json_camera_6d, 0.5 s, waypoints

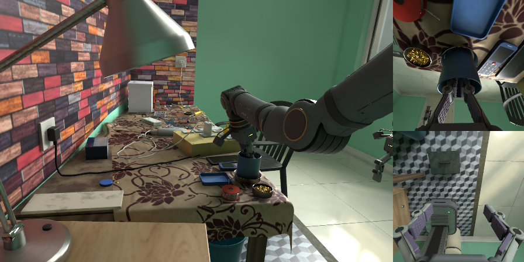R 638 162 865, -5 96 27, 98 0 19, 106. L 176 105 858, 29 86 41, -43 -26 86, 4. Camera 381, 5 -96 -27
{"right": {"position": [0.638, 0.162, 0.865], "rotation": [-0.183, -0.271, 0.945, 0.982, -0.004, 0.189], "gripper": 0.106}, "left": {"position": [0.176, 0.105, 0.858], "rotation": [-0.853, 0.429, -0.297, -0.432, -0.261, 0.863], "gripper": 0.004}}

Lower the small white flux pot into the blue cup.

{"right": {"position": [0.638, 0.162, 0.865], "rotation": [-0.183, -0.272, 0.945, 0.982, -0.003, 0.189], "gripper": 0.106}, "left": {"position": [0.176, 0.106, 0.859], "rotation": [-0.853, 0.427, -0.298, -0.432, -0.261, 0.863], "gripper": 0.019}}
